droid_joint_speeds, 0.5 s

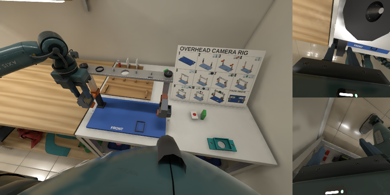R joints 18 38 -109 55 -158 15 -137, 137 -355 429, 0 -1 -100, -66 75 -1, 110. L joints 75 71 -74 115 -94 94 44, 399 322 964, 1 0 -100, 0 -100 0, 38. Torso joints 402. Base. Head 9 49. Camera 107 12 1328, 65 10 -75, 15 -99 0

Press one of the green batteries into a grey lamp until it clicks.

[0.00, 0.00, 0.00, -0.01, 0.00, 0.00, 0.00, 0.00, 0.39, -0.06, 0.12, -0.08, 0.30, 0.39, 0.03, 0.47, 0.001, 0.000, 0.000, 0.000, 0.00, 0.00]
